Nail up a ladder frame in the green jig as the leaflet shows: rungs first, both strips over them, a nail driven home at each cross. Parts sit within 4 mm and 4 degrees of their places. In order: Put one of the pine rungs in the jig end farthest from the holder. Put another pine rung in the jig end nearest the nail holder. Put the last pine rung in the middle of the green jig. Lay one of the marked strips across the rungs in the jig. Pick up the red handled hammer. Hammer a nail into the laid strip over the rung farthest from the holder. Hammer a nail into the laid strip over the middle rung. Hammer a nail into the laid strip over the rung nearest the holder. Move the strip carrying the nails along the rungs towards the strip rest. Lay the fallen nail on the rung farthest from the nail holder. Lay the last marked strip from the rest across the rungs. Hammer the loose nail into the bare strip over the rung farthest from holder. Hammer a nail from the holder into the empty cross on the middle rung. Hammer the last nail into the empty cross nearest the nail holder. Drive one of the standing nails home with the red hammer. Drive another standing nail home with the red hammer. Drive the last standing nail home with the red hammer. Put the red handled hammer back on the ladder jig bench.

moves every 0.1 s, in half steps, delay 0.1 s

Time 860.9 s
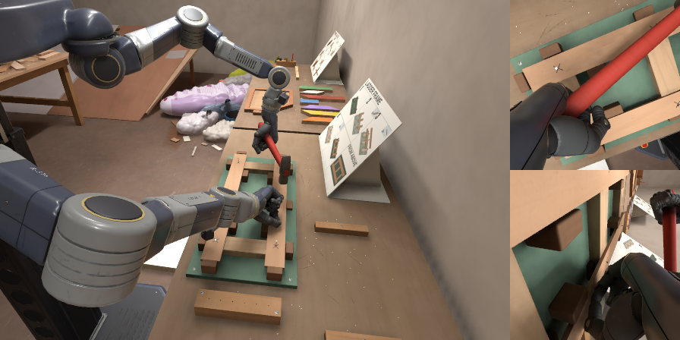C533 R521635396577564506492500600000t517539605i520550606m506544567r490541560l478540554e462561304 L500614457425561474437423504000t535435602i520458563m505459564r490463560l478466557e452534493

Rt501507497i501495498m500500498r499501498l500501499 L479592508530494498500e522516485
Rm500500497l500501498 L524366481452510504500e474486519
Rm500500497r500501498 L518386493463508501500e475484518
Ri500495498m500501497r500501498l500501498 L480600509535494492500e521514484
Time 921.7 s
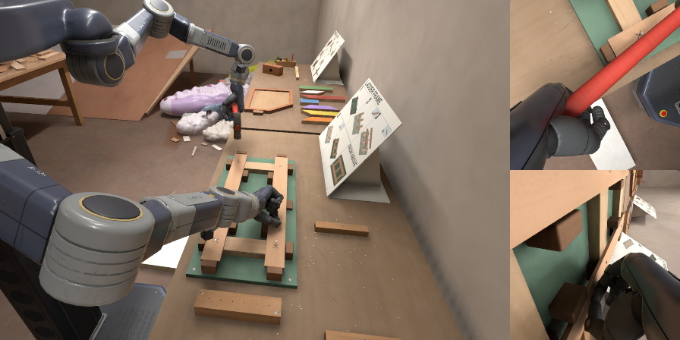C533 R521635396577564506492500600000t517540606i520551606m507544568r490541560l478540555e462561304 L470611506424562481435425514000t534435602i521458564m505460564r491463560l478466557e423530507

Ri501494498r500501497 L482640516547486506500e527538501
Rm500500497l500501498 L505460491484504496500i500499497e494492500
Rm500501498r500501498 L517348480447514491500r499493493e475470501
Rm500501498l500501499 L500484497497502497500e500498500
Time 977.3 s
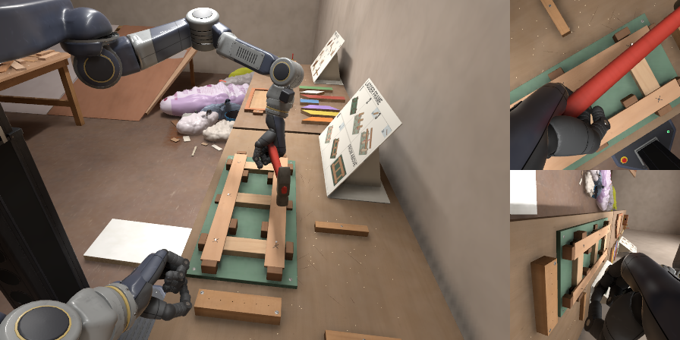C533 R478611324574562526467500594000t517539606i520551607m507544568r490542560l478540555e392538258 L500602413424562480435426519000t535435602i520458564m506460564r490463560l478466557e464534479

L454732531574474510500m499499498e555552425
L485550507514496503500r500493493e510512487
L532346481447516488500i501499497r500493493e459460555
L504466501491502495500m500499498l501493490e490484510
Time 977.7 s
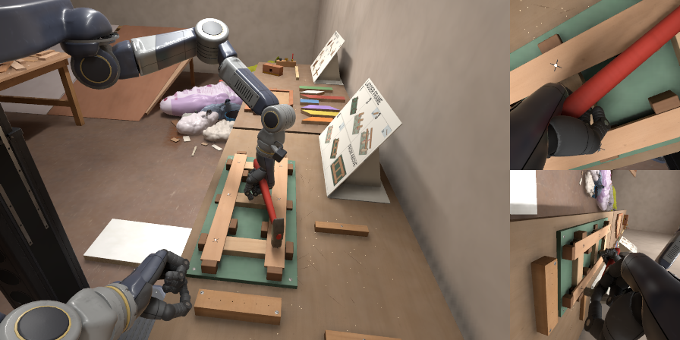C533 R479612324574562526467500594000t517539606i520551607m507544568r490542560l478540555e392538258 L496624415423562488438422496000t535435602i520458563m505460564r490463560l478466557e469538473

L464648526548484505500e540538444
L487536505509498503500e507512493
L535348478447516491500r499493493e460468556
L507466501490502496500i500498497l500493490e492490512
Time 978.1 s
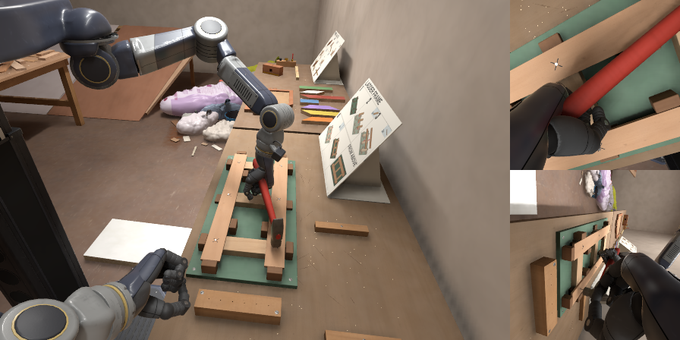C533 R478611324574562526467500594000t517539606i520551607m507544568r490542560l478540555e392538258 L496624415423563488437422496000t535435602i521458563m505459564r491463560l478466557e469538473

L464646526548484505500m501499498e538540445
L486534506509498503500e507514493
L532346478449518490500i500498498l499493491e460468556
L504464501491504495500e492488512
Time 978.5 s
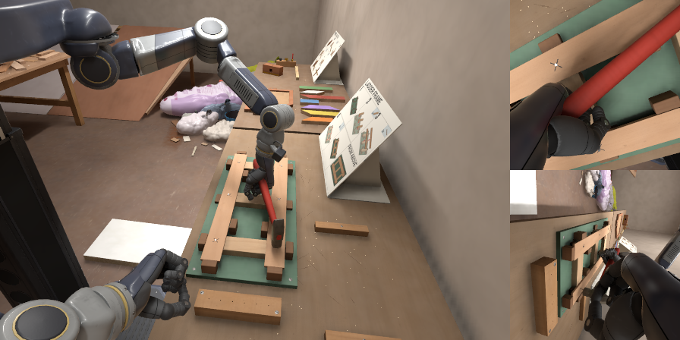C533 R478611324574562526467500594000t517539606i520551607m507544568r490542560l478540555e391538258 L496624415423563488437422496000t535435602i521458564m506459564r491463560l478466557e469538473

L464646526548484505500e537538447
L487534507509498503500e507512493
L533346479447516491500r498493493e460462553
L507466501490502496500m499500498e493484507
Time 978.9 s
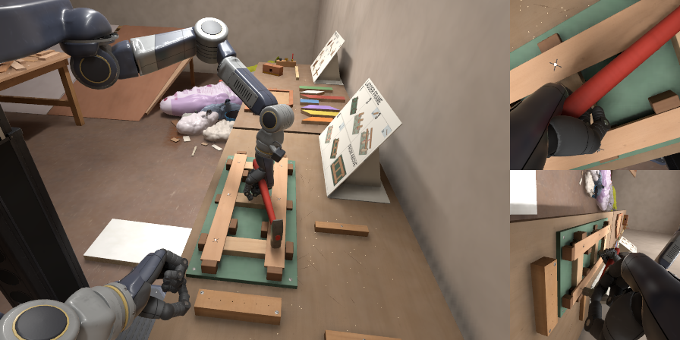C533 R478611324574562526467500594000t517539606i520551607m507544568r490542560l478540555e392538258 L496625415423563488437422496000t535435602i521457564m506459564r490463560l478466558e469538473

L464646526548484505500i499500496e538540445
L487532507509498503500e507512493
L533346479447516491500l500494490e460466556
L507464501490504496500i500499497r500493492e492490512
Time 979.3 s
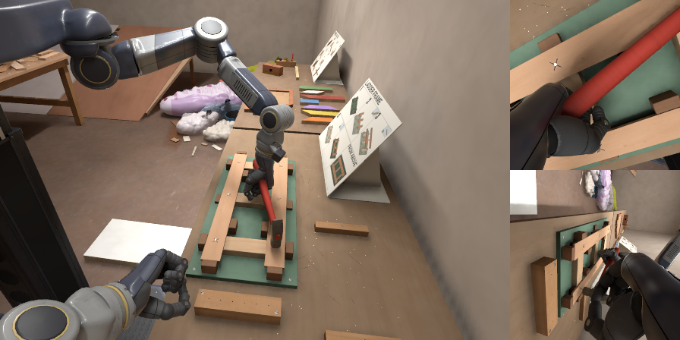C533 R478611324574562526467500594000t517539606i520551607m507544568r490542560l478540555e391538258 L496625415423563488437422496000t535435602i520458564m505460564r490463560l477465558e469538472

L464646526548484505500e538540445
L486534506509498503500i501499497e506512494
L533346479449516490500m501499498e460464556
L506464503491504495500i501499497l500493490e490488513
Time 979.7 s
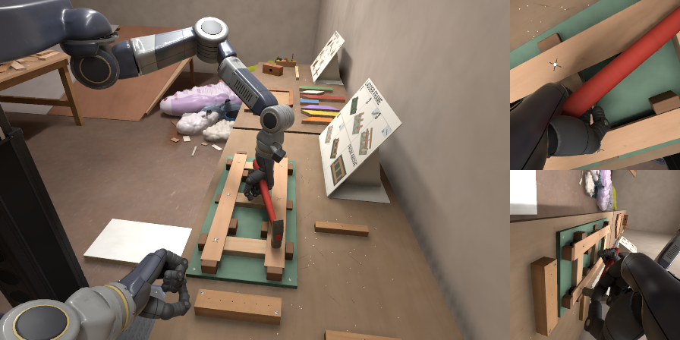C533 R478611324574562526467500594000t517539606i520551607m507544568r490542560l478540555e392538258 L496625415423562488438422496000t535435602i520458564m505460564r490463560l478466557e469538472

L464644526548484505500e537540447
L487532507509498503500m500498499l500493490e507512493
L533346479447518491500e459460555
L507466501490504496500e492484509
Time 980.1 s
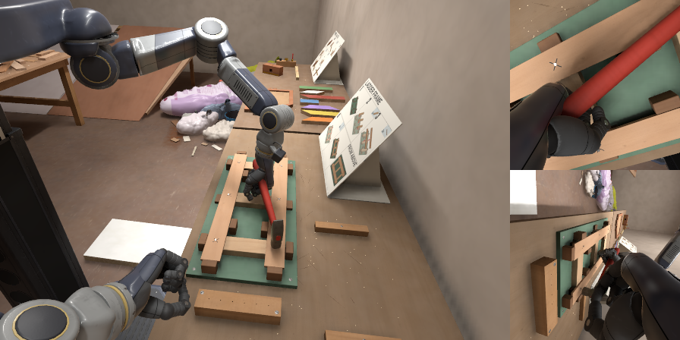C533 R478611324574562526467500594000t517539606i520551607m507544568r490542560l478540555e392538258 L496625415423563488437422495000t535435602i521458564m506460564r490463560l478466557e469538472

L464646526548484505500e538542445
L487532507509498503500e506512494
L533344479447516491500i499498498e459464558
L507464501491502495500e490488513
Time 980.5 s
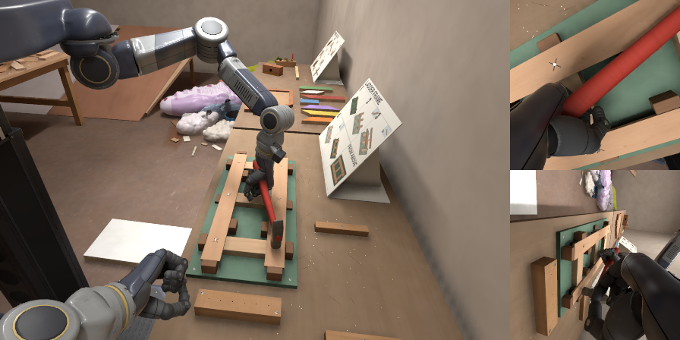C533 R478611324574562526467500594000t517539606i520551607m507544568r490542560l478540555e392538258 L496625415423562488438422496000t535435602i521458564m506459564r490463560l478466557e469538472

L464646526548484502500e537538447
L486532506507498501500m499499498e507510493
L533344479447518491500m499500498e460464556
L507464501490504496500i501499497e493490510
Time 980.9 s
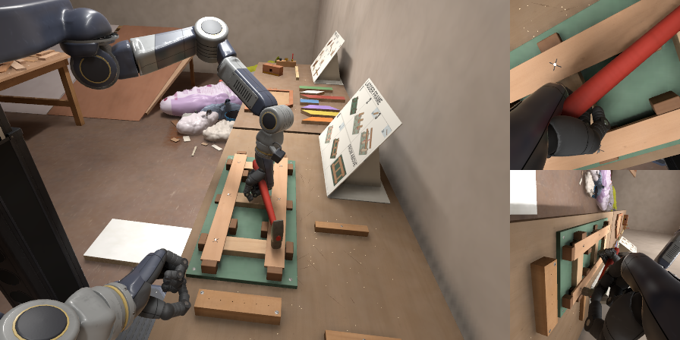C533 R478611324574562526467500594000t517539606i520551607m507544568r490542560l478540555e392538258 L496625415423563488437422496000t535435602i520457564m505459564r490463560l478466557e469538472

L464646526548484505500i501500496e538536443
L487532507509498503500r498493493e508508488
L535344481447518491500e459464558
L506462503490504496500m501499498e490488513
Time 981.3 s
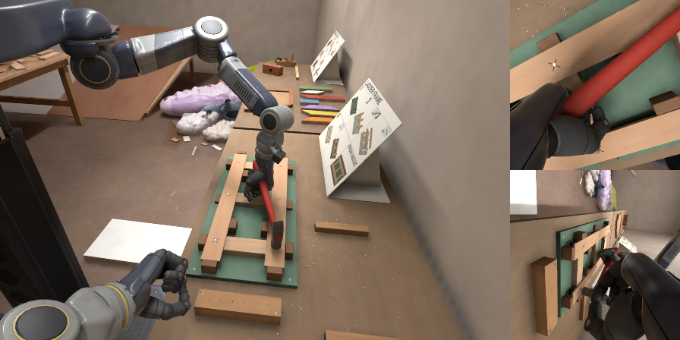C533 R478611324574562526467500594000t517539606i520551607m507544568r490542560l478540555e392538258 L496625415423562488438422496000t535435602i521458564m505460564r490463560l478466557e469537472

L462644528548484505500e537540447
L487532507509498503500r499493493e507512493
L533344479449516490500l499493490e459464558
L507464501491502495500e490488513
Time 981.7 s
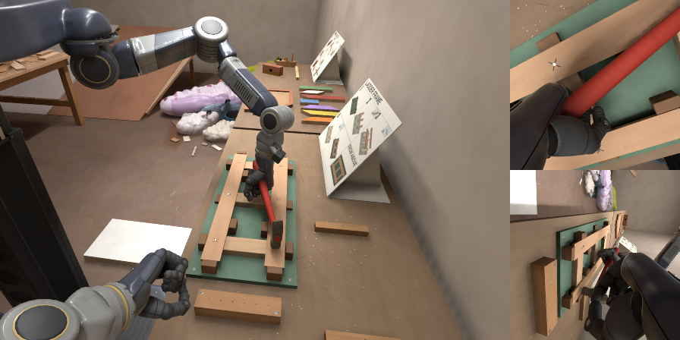C533 R478611324574562526467500594000t517539606i520551607m507544568r490542560l478540555e392538258 L496625415423562488438422496000t535435602i521458564m506460564r490463560l478466557e469537472

L464646526548484505500e538536443
L487532507509498503500l500493490e507512493
L533344479447518491500r500493493e458462559
L507462501490504496500i499499497e490488513
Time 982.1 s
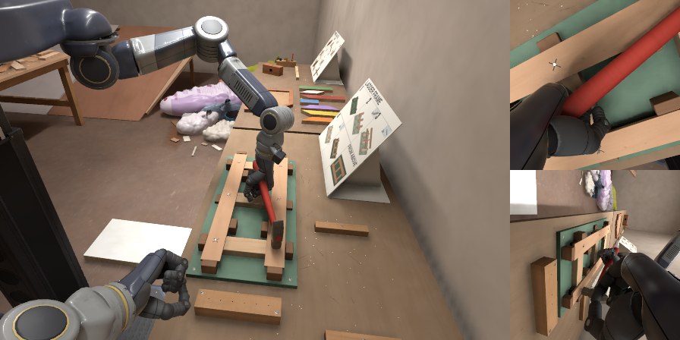C533 R478611324574562526467500594000t517539606i520551607m507544568r490542560l478540555e392538258 L496626415423562488438422495000t535435602i521458564m506460564r490463560l477466557e469537472

L464644526547486503500i499499497e538542445
L486532506507498501500m499498499l500493490e506510494
L538322475440518490500e453458563
Rt500501499 L534322485445518489500
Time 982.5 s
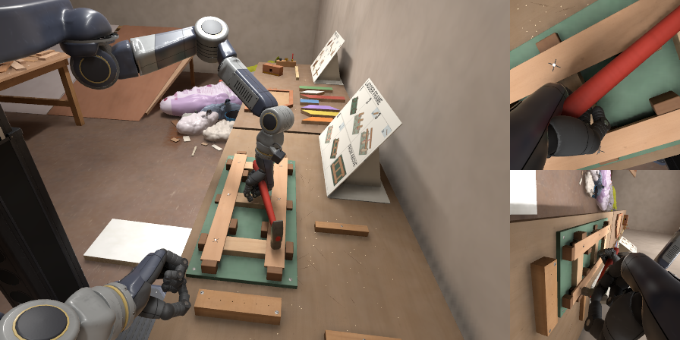C533 R478611324574562526467500594000t517539606i520551607m507544568r490542560l478540555e392538258 L496626415423563488437422496000t535435602i520458564m505460564r490463560l478466557e469537472

L506424500476510493500
Li501499497m500499498
L501496499r499493492
L501496499496500499500
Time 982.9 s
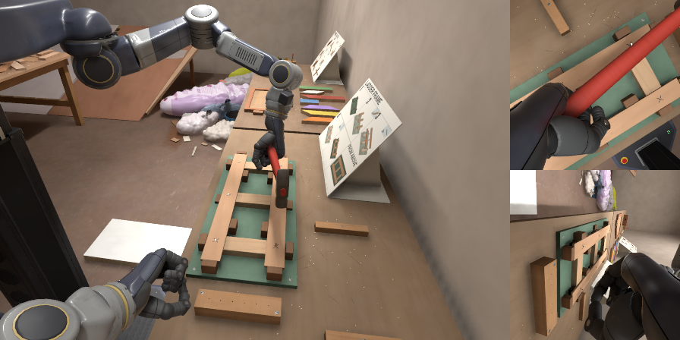C533 R478611324574562526467500594000t517539606i520551607m507544568r490542560l478540555e391538258 L500603413424562480435426519000t535435602i520458564m505459564r490463560l478466557e464532478

hold
hold
hold
Lm501500498
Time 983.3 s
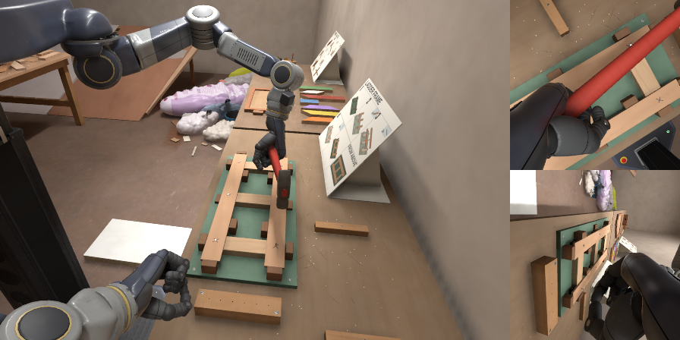C533 R478611324574562526467500594000t517539606i520551607m507544568r490542560l478540555e392538258 L500603412424562480435426519000t535435602i521458564m505459564r490463560l478466557e464532478

hold
Li500499496
Rt500502500
L490538507508496500500m500499498
L467666523550480506500e538532451
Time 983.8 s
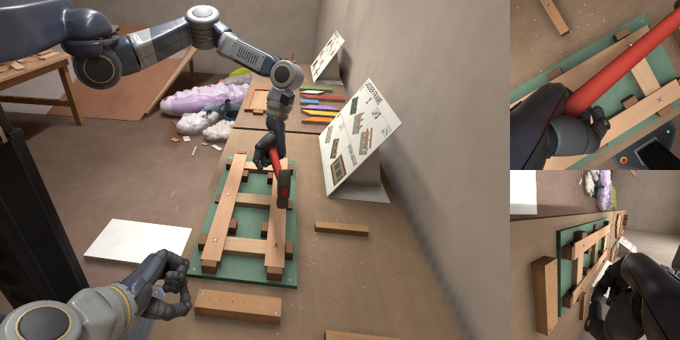C533 R478611324574562526467500594000t517539606i520551607m507544568r490542560l478540555e392538258 L500603412424562480435426519000t535435602i521458564m506460564r490463560l478466557e464532478

Rt501502499 L460698528561478506500e549542431
L499490499494502497500m499499498e495498509
L528352482452516490500e459464558
L496510507504498496500e505500491
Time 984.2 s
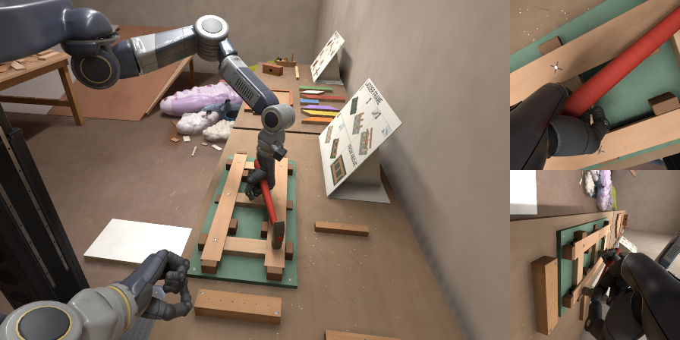C533 R479612324574562526467500594000t517539606i520551607m507544568r490542560l478540555e392538258 L496623415423562487437422498000t535435602i521458564m506460564r490463560l478466557e468536473

L465644525545486505500e540540444
L500486497493504502500e495502509
L532352481452516493500e460468556
L496508504506498497500l500493491e504500493
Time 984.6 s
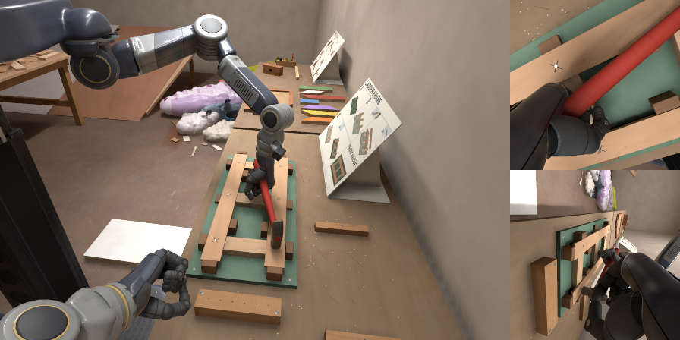C533 R478612324574562526467500594000t517540606i520551607m507544568r490542560l478540555e392538258 L496624415423562487437422499000t535435602i521458564m505460564r490463560l478466557e468536473

L464642523545484505500e538538445
L497486497492504500500i500498498e496500507
L531352482452516493500m501499498e462466555
L496510504506498497500e505500491
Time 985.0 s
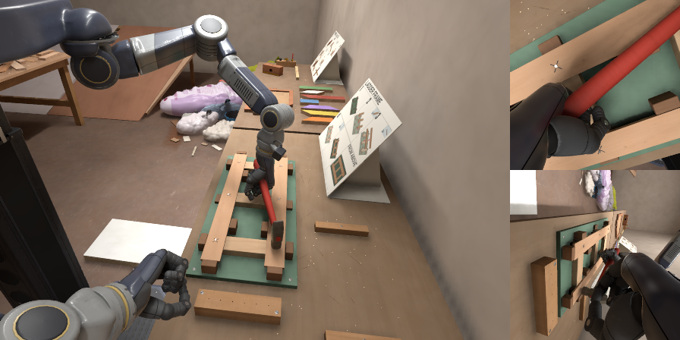C533 R478611324574562526467500594000t517540606i520551607m507544568r490542560l478540555e392538258 L496624415423562487437422499000t535435602i521458564m505460564r490463560l478466557e468536473

L464642523547486506500e538540445
L497484497493504502500i500498497r498493492e495502509
L531352482452516493500m500498499e462466555
L496510504506498497500e504500493
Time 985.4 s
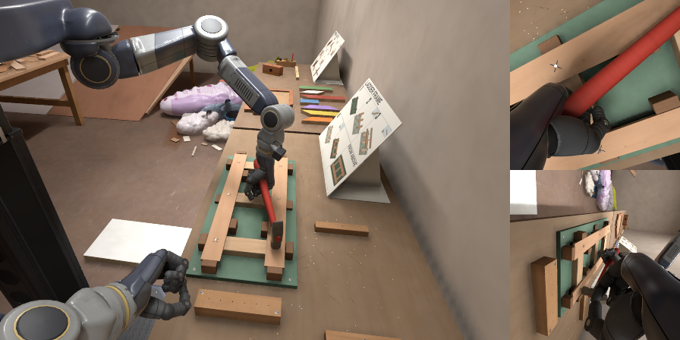C533 R478612324574562526467500594000t517540606i520551607m507544568r490542560l478540555e392538258 L496624415423562487437422499000t535435602i521457565m506460564r490463560l478466557e468537473

L465642522545484505500r499493492e540534441
L498486496492504500500e497496503
L531352482453516491500m499499498
L496508504506498497500e504500493
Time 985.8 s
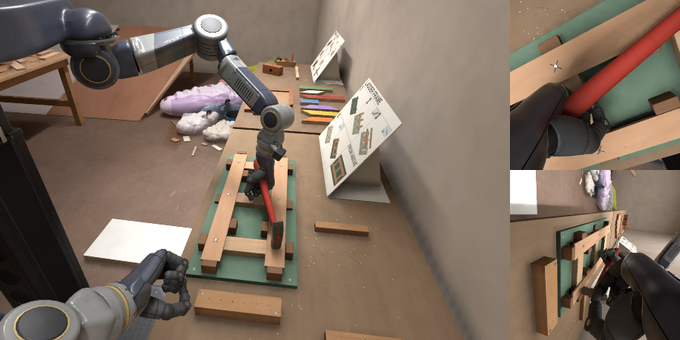C533 R478612324574562526467500594000t517540606i520551607m507544568r490542560l478540555e392538258 L496624415423562487437422499000t535435602i521457565m506459565r490463560l478466557e468536472

L464642523547486506500i500499496l499493490e540542444
L497486497493504502500e496502507
L531352482452516493500e460464556
L496510504506498497500r500493492l500493491e504500493
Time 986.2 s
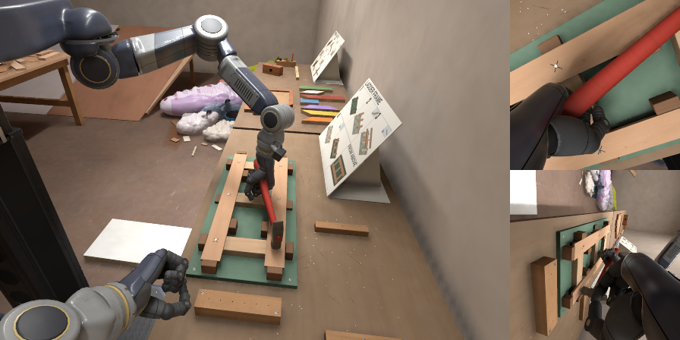C533 R478611324574562526467500594000t517540606i520551607m507544568r490542560l478540555e392538258 L496624415423562487437422498000t535435602i521457564m505459564r490463560l478466557e468536473

L464642523545486505500e540540444
L497484497492504500500e495500509
L529352481452516493500m501499498l500493490e460460553
L496510504506498497500e507502490
